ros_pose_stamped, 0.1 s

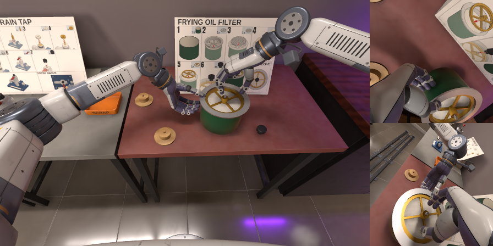R 558 -153 162, -1 0 -100, 13 99 0, 48, tips 15 15 125, 24 79 125, 6 79 125, -10 40 66, -21 39 60. L 581 -49 96, -11 -96 -25, -12 -24 96, 33, tips 15 -21 125, 21 -69 125, 4 -69 125, -12 -70 122, -28 -72 109. Base. Head 0 51. Camera 125 1 531, 62 0 -78, 0 -100 0
right_pose: {position: {x: 0.5583, y: -0.1535, z: 0.1615}, orientation: {x: -0.067, y: -0.998, z: 0.001, w: 0.003}}
right_gripper: {position: 0.0484}
right_thumb: {thumb_x: 0.0150, thumb_y: 0.0153, thumb_z: 0.1245}
right_index: {index_x: 0.0240, index_y: 0.0788, index_z: 0.1253}
right_middle: {middle_x: 0.0064, middle_y: 0.0786, middle_z: 0.1249}
right_ring: {ring_x: -0.0097, ring_y: 0.0402, ring_z: 0.0661}
right_little: {little_x: -0.0215, little_y: 0.0389, little_z: 0.0596}
left_pose: {position: {x: 0.5813, y: -0.0489, z: 0.0956}, orientation: {x: 0.787, y: -0.083, z: -0.007, w: 0.612}}
left_gripper: {position: 0.0333}
left_thumb: {thumb_x: 0.0149, thumb_y: -0.0207, thumb_z: 0.1246}
left_index: {index_x: 0.0208, index_y: -0.0691, index_z: 0.1251}
left_middle: {middle_x: 0.0041, middle_y: -0.0690, middle_z: 0.1252}
left_ring: {ring_x: -0.0122, ring_y: -0.0703, ring_z: 0.1215}
left_little: {little_x: -0.0278, little_y: -0.0718, little_z: 0.1090}
base: {forward: 0.0000, left: 0.0000, turn_left: 0.000}
head: {pan: 0.001, tilt: 0.899}

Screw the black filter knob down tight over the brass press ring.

right_pose: {position: {x: 0.5415, y: -0.1945, z: 0.1615}, orientation: {x: -0.167, y: -0.986, z: 0.000, w: -0.001}}
right_gripper: {position: 0.0540}
right_thumb: {thumb_x: 0.0150, thumb_y: 0.0119, thumb_z: 0.1244}
right_index: {index_x: 0.0239, index_y: 0.0814, index_z: 0.1252}
right_middle: {middle_x: 0.0063, middle_y: 0.0813, middle_z: 0.1248}
right_ring: {ring_x: -0.0098, ring_y: 0.0399, ring_z: 0.0657}
right_little: {little_x: -0.0213, little_y: 0.0389, little_z: 0.0596}
left_pose: {position: {x: 0.5811, y: -0.0494, z: 0.0937}, orientation: {x: 0.789, y: -0.082, z: -0.008, w: 0.609}}
left_gripper: {position: 0.0177}
left_thumb: {thumb_x: 0.0159, thumb_y: -0.0317, thumb_z: 0.1236}
left_index: {index_x: 0.0208, index_y: -0.0694, index_z: 0.1248}
left_middle: {middle_x: 0.0041, middle_y: -0.0693, middle_z: 0.1259}
left_little: {little_x: -0.0277, little_y: -0.0714, little_z: 0.1090}
base: {forward: 0.0001, left: -0.0001, turn_left: 0.000}
